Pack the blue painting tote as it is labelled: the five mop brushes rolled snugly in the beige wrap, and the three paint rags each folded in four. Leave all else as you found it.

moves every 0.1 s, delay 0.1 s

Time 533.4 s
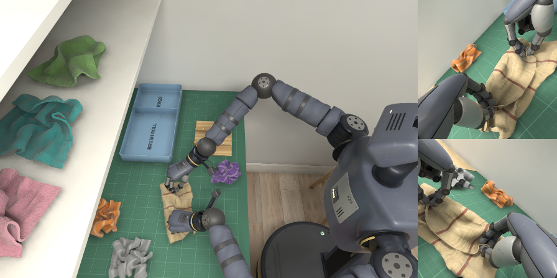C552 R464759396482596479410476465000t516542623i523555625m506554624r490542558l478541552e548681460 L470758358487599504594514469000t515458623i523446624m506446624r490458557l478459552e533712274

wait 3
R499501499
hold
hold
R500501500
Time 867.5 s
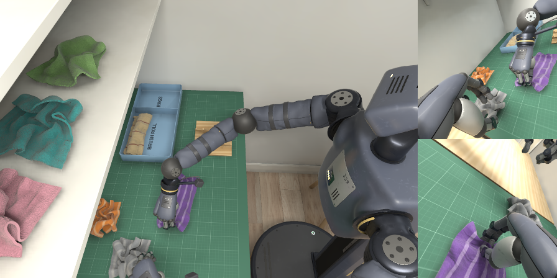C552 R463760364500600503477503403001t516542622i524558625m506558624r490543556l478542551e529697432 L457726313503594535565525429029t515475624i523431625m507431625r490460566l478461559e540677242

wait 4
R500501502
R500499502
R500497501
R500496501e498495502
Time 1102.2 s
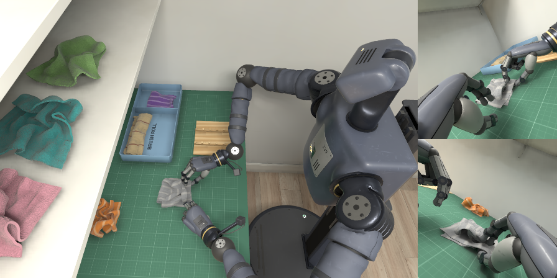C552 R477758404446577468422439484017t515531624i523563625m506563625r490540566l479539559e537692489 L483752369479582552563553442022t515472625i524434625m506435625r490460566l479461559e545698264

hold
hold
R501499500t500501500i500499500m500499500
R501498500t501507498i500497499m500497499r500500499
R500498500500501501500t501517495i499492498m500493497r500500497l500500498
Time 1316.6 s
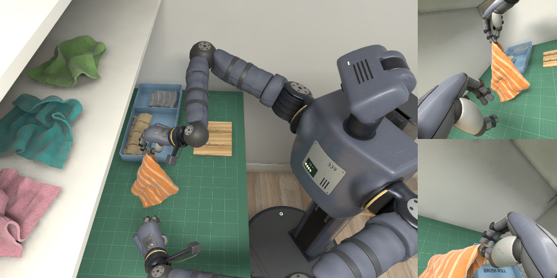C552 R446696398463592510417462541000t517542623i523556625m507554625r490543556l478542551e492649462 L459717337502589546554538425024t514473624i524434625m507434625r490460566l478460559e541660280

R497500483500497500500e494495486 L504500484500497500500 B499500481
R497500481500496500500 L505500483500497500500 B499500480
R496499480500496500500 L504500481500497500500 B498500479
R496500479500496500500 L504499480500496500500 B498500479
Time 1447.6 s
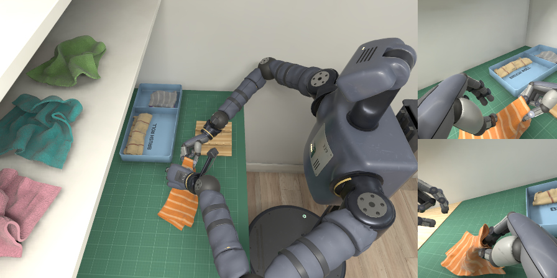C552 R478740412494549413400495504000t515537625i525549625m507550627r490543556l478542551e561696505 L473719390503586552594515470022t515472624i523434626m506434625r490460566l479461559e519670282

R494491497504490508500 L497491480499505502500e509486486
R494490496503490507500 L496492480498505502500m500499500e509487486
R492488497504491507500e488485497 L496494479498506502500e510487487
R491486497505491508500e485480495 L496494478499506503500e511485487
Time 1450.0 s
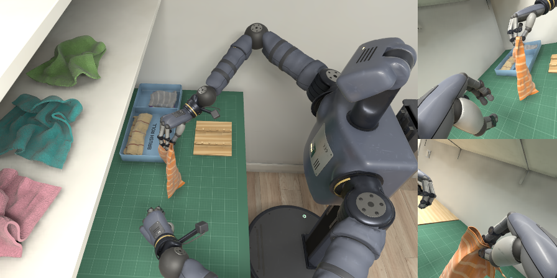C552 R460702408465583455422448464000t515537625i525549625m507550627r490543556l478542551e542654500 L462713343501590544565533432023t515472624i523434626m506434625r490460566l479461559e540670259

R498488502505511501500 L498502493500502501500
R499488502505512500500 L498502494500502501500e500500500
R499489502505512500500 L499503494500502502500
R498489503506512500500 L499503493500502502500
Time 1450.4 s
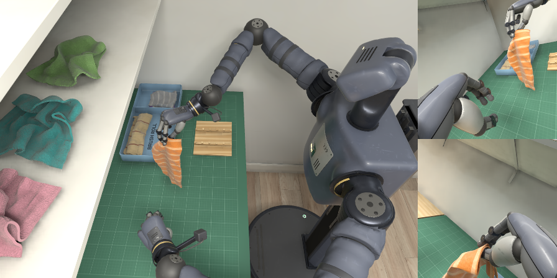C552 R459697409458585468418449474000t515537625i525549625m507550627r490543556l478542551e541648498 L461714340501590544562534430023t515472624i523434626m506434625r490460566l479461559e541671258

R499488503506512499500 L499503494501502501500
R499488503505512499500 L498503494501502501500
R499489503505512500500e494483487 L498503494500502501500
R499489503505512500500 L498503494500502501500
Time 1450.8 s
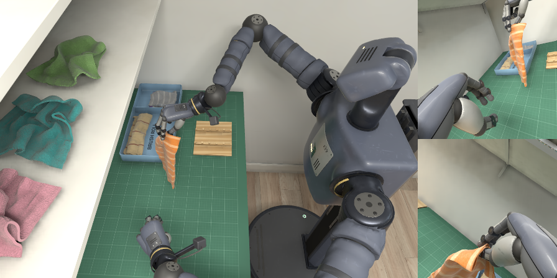C552 R458692411454587483414452485000t515537625i525549625m507550627r490543556l478542551e538642493 L461715337500589545559536428023t515472624i523434626m506434625r490460566l479461559e541672258

R498488504505512499500 L499502495500502502500
R498489503505511499500 L499502495501502502500
R499493502504507500500 L499502496
L500501499500501500500
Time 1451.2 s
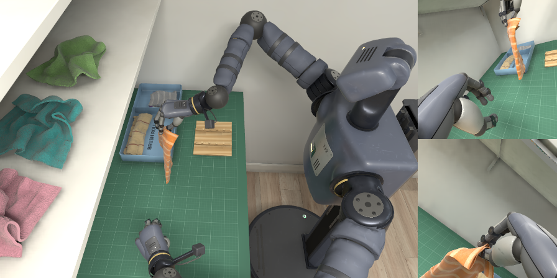C552 R457687413453588497412453496000t515537625i525549625m507550627r490543556l478542551e535635487 L460717335500589546556538427023t515472624i523434626m506434625r490460566l479461559e541674258

hold
hold
hold
hold
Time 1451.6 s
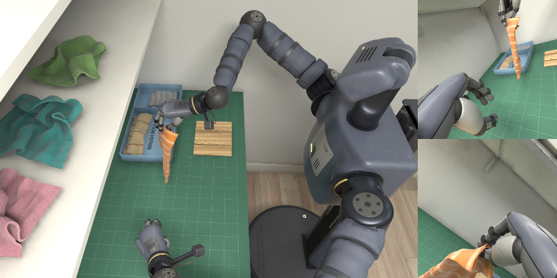C552 R457687414453588499412453497000t515537625i525549625m507550627r490543556l478542551e535635486 L460717335500589546556538426023t515472624i523434626m506434625r490460566l479461559e541674258

hold
hold
hold
L500500500
hold
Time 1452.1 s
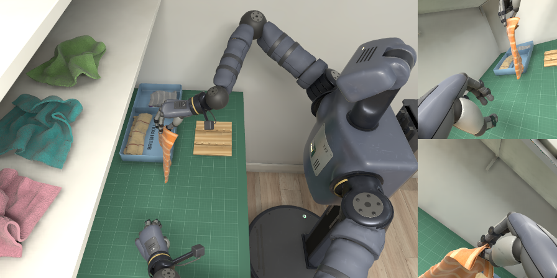C552 R457687414453588499412453497000t515537625i525549625m507550627r490543556l478542551e535635486 L460717335500589546556538426023t515472624i523434626m506434625r490460566l479461559e541674258

hold
hold
hold
hold
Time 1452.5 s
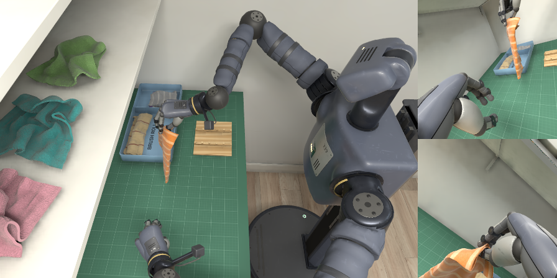C552 R457687414453588499412453497000t515537625i525549625m507550627r490543556l478542551e535635486 L460717335500589546556538426023t515472624i523434626m506434625r490460566l479461559e541674258

hold
R501499506500501497500
R502498512500502493500
R502497515499502492500
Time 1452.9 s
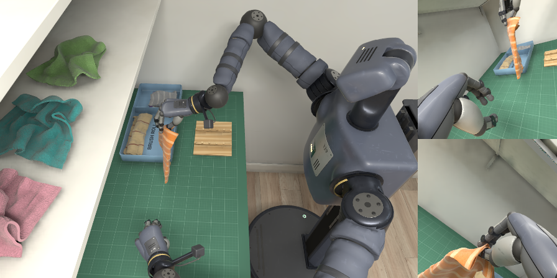C552 R457687415456590499410456497000t515537625i525549625m507550627r490543556l478542551e535634487 L460717335500589546556538426023t515472624i523434626m506434625r490460566l479461559e541674258

R502498515500503492500e509492506
R502498515500503492500e508491503
R502498514500502492500
R502498514500502492500
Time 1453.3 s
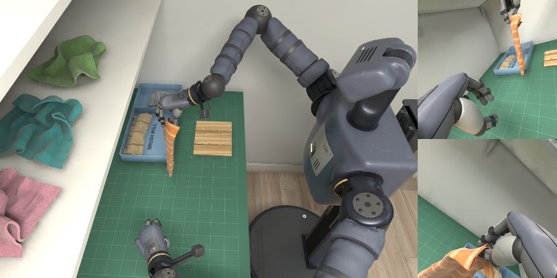C552 R459686422467594500406467501000t515537625i525549625m507550627r490543556l478542551e539631489 L460717335500589546556538426023t515472624i523434626m506434625r490460566l479461559e541674258

R502499515500503492500
R502499515500503492500
R502499515500503492500
R502499515500503492500
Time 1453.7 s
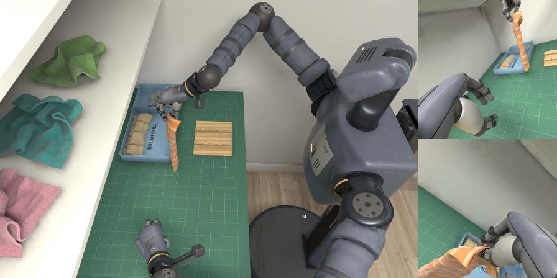C552 R460686428478598501403478505000t515537625i525549625m507550627r490543556l478542551e542630491 L460717335500589546556538426023t515472624i523434626m506434625r490460566l479461559e541674258

R502499515500503492500
R502499515499503492500
R501499515499504492500e504497502
R501500515499504492500e503497501
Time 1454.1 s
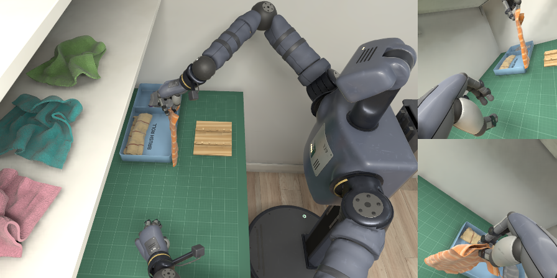C552 R461686435490600500401490510000t515537625i525549625m507550627r490543556l478542551e544630493 L460717335500589546556538426023t515472624i523434626m506434625r490460566l479461559e541674258

R502500514500503492500e502499502
R502500515500503493500e502500502
R502500515499503493500
R502500515499504492500
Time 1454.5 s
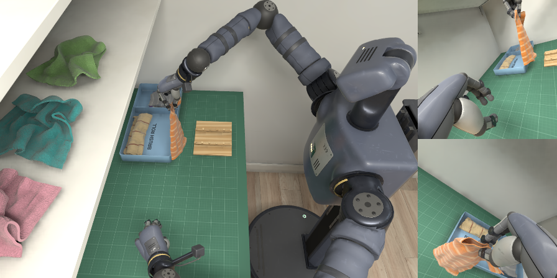C552 R463686441502600500401502515000t515537625i525549625m507550627r490543556l478542551e545629494 L460717335500589546556538426023t515472624i523434626m506434625r490460566l479461559e541674258

R501499514499504493500
R500500508500502496500
R500500503
hold
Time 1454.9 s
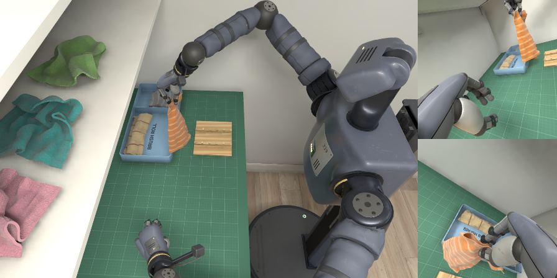C552 R463686446510600498402510519000t515537625i525549625m507550627r490543556l478542551e545630494 L460717335500589546556538426023t515472624i523434626m506434625r490460566l479461559e541674258

hold
hold
hold
hold
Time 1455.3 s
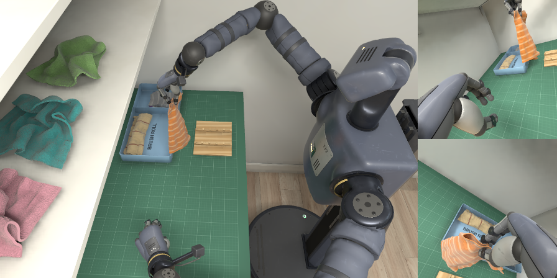C552 R463686446510600498402510519000t515537625i525549625m507550627r490543556l478542551e545630494 L460717335500589546556538426023t515472624i523434626m506434625r490460566l479461559e541674258

hold
hold
R501500501
R501500503 L500500502 B500500501
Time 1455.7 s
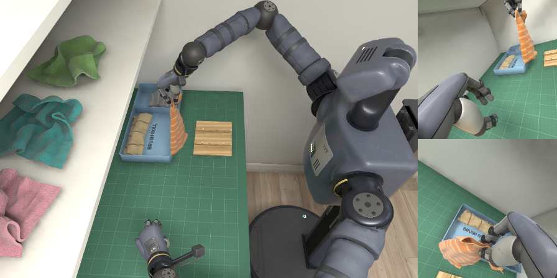C552 R463686446510600499402510519000t515537625i525549625m507550627r490543556l478542551e545630494 L460717335500589546556538426023t515472624i523434626m506434625r490460566l479461559e541674258

B500500503
R501499502 L500500503 B500500505
R502499503500501500500 L499500503500501500500 B501500507
R503500504 L499500504 B501500509
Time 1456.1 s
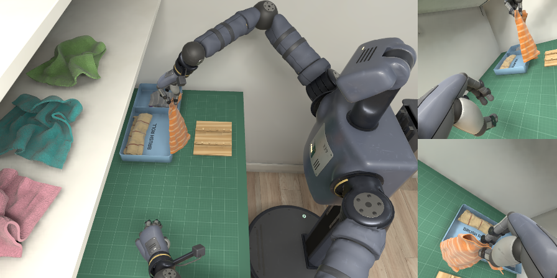C552 R463686445510600499402510518000t515537625i525549625m507550627r490543556l478542551e545630494 L460717334500589546556538427023t515472624i523434626m506434625r490460566l479461559e542674258

R504500506500501499500 L499500506500501500500 B501500510
R505500508500502499500 L499499508500502500500 B501500511
R506499510500502500500 L498499510500502500500 B501500512
R506500512500502500500 L497500512500502500500 B501500514
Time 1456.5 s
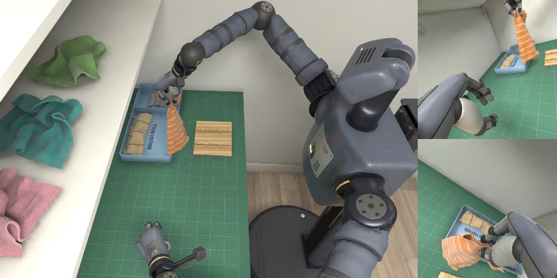C552 R462686444510599499402510517000t515537625i525549625m507550627r490543556l478542551e543631494 L461716333499589546557538427023t515472624i523434626m506434625r490460566l479461559e543675258

R507500513500503500500 L497500513500502500500 B501500515
R508500514500503500500 L497500514500503500500e490498507 B501500517
R508500515500503500500e512500510 L497500515500503500500 B502500518
R509500517500503500500 L496500517500503500500 B502500519
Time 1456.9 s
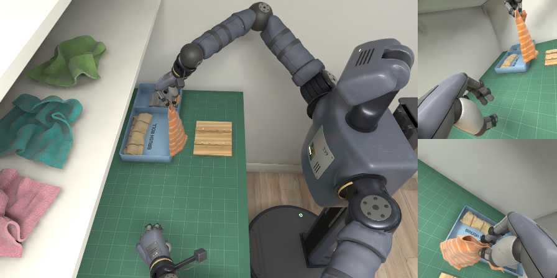C552 R462686443510599498402510516000t515537625i525549625m507550627r490543556l478542551e541632495 L461717331499589546558538427023t515472624i523434626m506434625r490460566l479461559e544675258

R510500518500503500500 L495500519500503500500 B502500519
R510500520500504500500 L495500520500504500500 B501500520
R511499520500504500500 L495499521500504500500 B502500521
R511499521500504500500 L495499521500504500500 B502500523
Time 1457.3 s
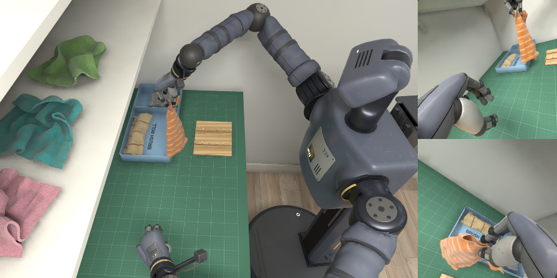C552 R462686442510600498402510516000t515537625i525549625m507550627r490543556l478542551e539633496 L461717331499589546558538428023t515472624i523434626m506434625r490460566l479461559e545675258

R511500522500504499500 L495500521500504500500 B502500523
R511501522500505499500 L495501522500504500500 B502500524
R513500523501505500500 L495500524500505500500e485500513 B502500524
R513499525501505500500 L494499525500505500500e484499514 B502500524
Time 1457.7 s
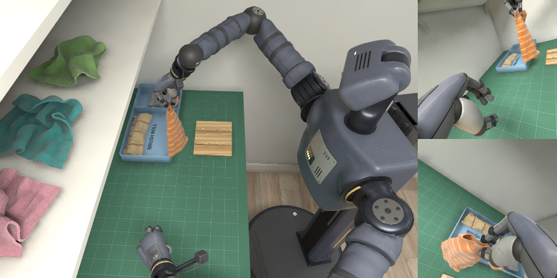C552 R461686441510599498402510516000t515537625i525549625m507550627r490543556l478542551e536637498 L462717330499589546559537428023t515472624i523434626m506434625r490460566l479461559e546677259

R513499525500505500500 L493499526500505500500e484500515 B502500524
R513500525500505500500 L493500526500505501500e484500515 B502500525
R513501525500505500500 L494500525500505501500 B502500525
R513500525500505500500 L494500525500505500500 B502500524
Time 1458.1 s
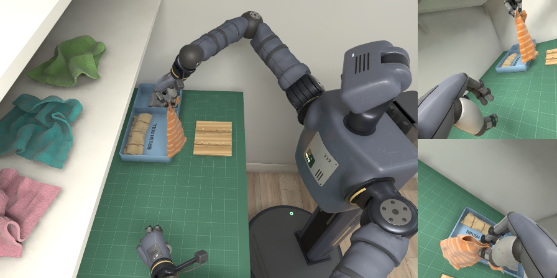C552 R461686441510600499402510516000t515537625i525549625m507550627r490543556l478542551e534642499 L462717330499589546558538428023t515472624i523434626m506434625r490460566l479461559e547676261

R513499525500505499500 L493500526500505500500 B502500524
R513499526500504499500 L493500526500504500500 B502500524
R513500525501504500500 L494499525500504500500 B502500524
R513500524501505500500 L494499524500505500500 B502500523
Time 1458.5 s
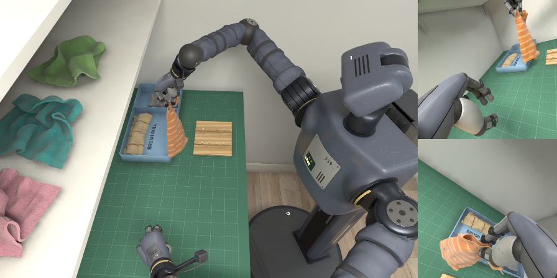C552 R461686442510599498402510515000t515537625i525549625m507550627r490543556l478542551e532649500 L461717330499589546559538428023t515472624i523434626m506434625r490460566l479461559e548677263

R513500524500505500500 L494500524500505500500e485498516 B502500522
R512500524500505500500 L494501524500505500500 B502500522
R512500524500505500500 L494500524500504500500 B502500521
R511500523500504499500 L494500523500504500500 B502500520
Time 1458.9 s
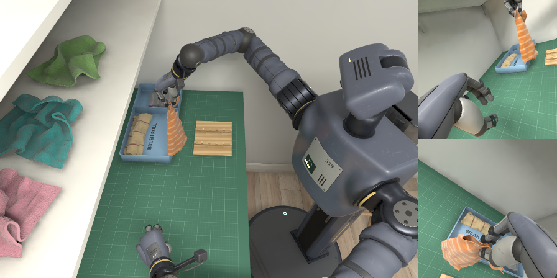C552 R462686442510600498402510516000t515537625i525549625m507550627r490543556l478542551e531658499 L461717331499589545558537428023t515472624i523434626m506434625r490460566l479461559e548677266

R511500521500504499500 L494500521500504500500 B501500519
R511499520501504500500 L495500521500504500500 B501500518
R511499519501504500500 L496499520500504501500 B501500516
R510500519500504500500e510519503 L496499519500504501500 B502500515
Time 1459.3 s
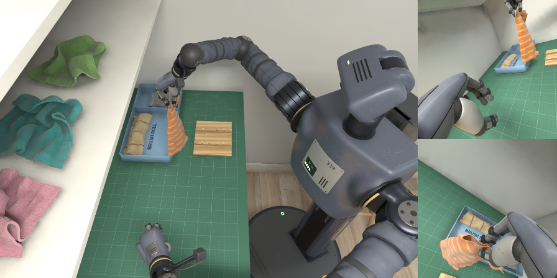C552 R462686443510599499402510517000t515537625i525549625m507550627r490543556l478542551e529666498 L461717332500589546558537427023t515472624i523434626m506434625r490460566l479461559e548678269

R509500517500503500500 L495500517500503500500 B502500514
R507500515500503500500 L495500516500503500500 B501500513
R507500514500503499500 L496500514500503500500e492497511 B501500512
R508500513500503499500 L498500513500502500500 B501500510
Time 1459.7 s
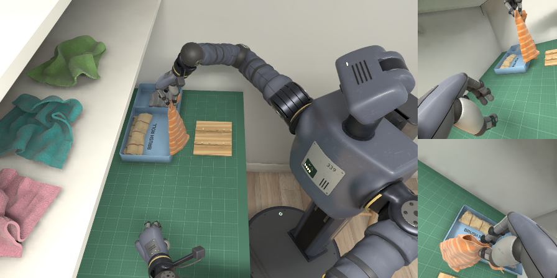C552 R462686445510599498402510518000t515537625i525549625m507550627r490543556l478542551e528673496 L460717333500589546557538427023t515472624i523434626m506434625r490460566l479461559e548679273

R507500512501502500500 L498499512500502500500 B501500508
R505500510501502500500 L497500511500502500500 B500500507
R504499509500502500500 L497500509500502500500 B500500505
R504500507 L498500507 B500500504
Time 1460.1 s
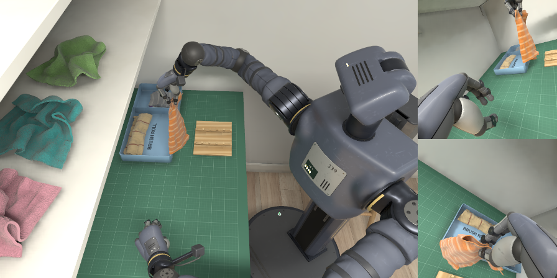C552 R463686446510599499402510519000t515537625i525549625m507550627r490543556l478542551e527677494 L460717335500589546556538426023t515472624i523434626m506434625r490460566l479461559e547678275

R503500505500501500500 L499500506500501500500
R502500504 L499500504
R502500503 L499500503500501500500
R502500503500501500500 L499500502
